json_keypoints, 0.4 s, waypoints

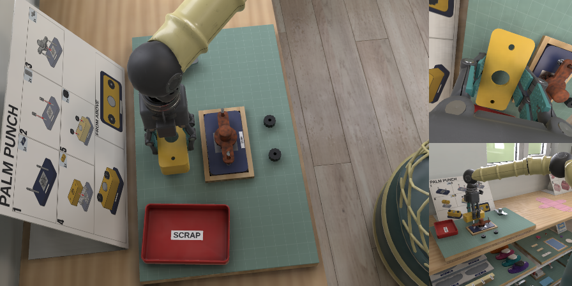R 894 48 78, -1 0 -100, -99 -11 1, 55. Camera 791 510 964, 2 -45 -89, -100 1 -3
{"arm": {"points": [895.4, 48.2, 198.4, 931.5, 52.2, 78.0, 856.6, 44.3, 78.8]}}

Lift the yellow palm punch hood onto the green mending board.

{"arm": {"points": [894.7, 49.1, 180.1, 928.4, 52.9, 59.9, 859.4, 45.6, 60.4]}}
